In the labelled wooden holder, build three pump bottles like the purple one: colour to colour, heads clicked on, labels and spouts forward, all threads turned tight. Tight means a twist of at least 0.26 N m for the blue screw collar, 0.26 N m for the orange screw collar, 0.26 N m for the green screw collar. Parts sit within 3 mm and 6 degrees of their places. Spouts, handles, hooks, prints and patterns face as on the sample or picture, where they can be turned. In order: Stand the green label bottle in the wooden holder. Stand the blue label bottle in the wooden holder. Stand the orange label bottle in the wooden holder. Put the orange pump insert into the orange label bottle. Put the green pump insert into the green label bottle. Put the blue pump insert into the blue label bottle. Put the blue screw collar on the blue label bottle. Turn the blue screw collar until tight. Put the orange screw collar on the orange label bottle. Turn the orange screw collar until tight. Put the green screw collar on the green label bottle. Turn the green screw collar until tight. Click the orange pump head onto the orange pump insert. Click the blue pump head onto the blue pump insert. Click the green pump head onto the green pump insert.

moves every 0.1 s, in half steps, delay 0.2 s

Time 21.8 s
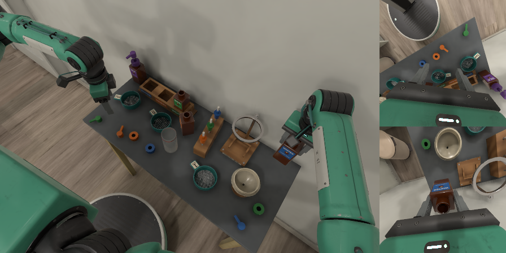C560 R576649318500600500425499566052e552597228 L427654360500600500476500597070e344605400

R434452547
R420470559
R410486566500498500500
R403498570e492476571
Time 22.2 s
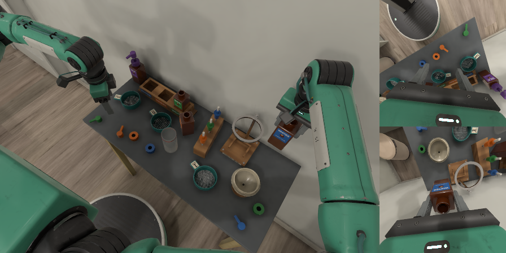C560 R564637327500600500424500565052e552591237 L427654360500600500476500597070e344605400

R400502573e488476578
R399502575501498499500e484478582
R398504573e480482586
R399504572e475484591
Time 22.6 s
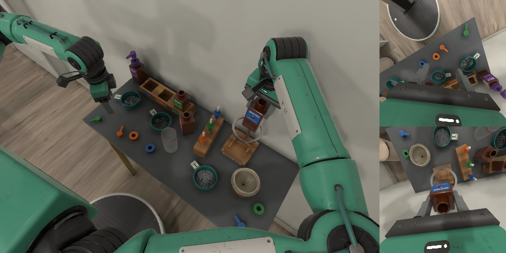C560 R544637343500600500424500565052e549586253 L427654360500600500476500597070e345605400

R400504573501498501500e471486592
R400502573e466488592
R400504573500498500500e459492597
R398502573e451490595
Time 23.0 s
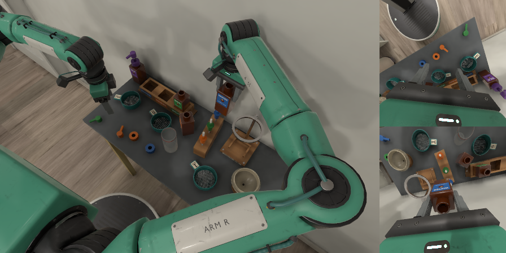C560 R522639360500600500423500564052e543582272 L427654360500600500476500597070e345605400

R399502572e446494595
R400504573501498501500e442500594
R402504572e436502591
R402504572e429504590
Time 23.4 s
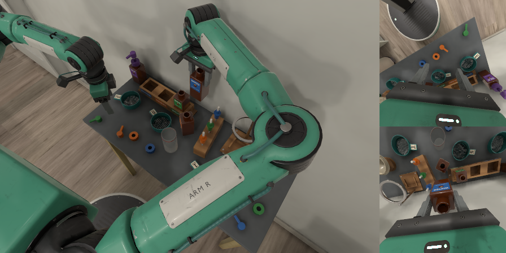C560 R501640377500600499422501563052e532580293 L427654360500600500476500597070e345605400

R402504572501498499500e422510589
R402502572e416512583
R403506570e412516579
R407510566e409520573
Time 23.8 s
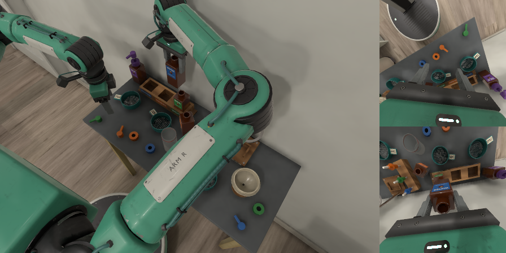C560 R477642396500600500421500562052e515581312 L427654360500600500476500597070e345605400

R416522560501498501500e412528565
R428536553
R445552542
R461566529501500499500
